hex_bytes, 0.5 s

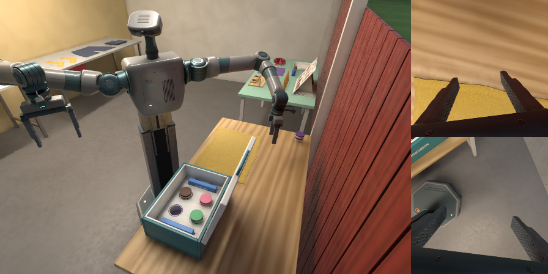R -580 517 730, 0 100 0, -89 0 -45, 128. L 402 815 1140, 0 100 -1, -7 -1 -100, 82. Base. Camera 974, -1 58 82, 100 1 0

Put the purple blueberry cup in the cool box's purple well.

8007FC7FF800800800000CBE45883A80C7F8723560800800800
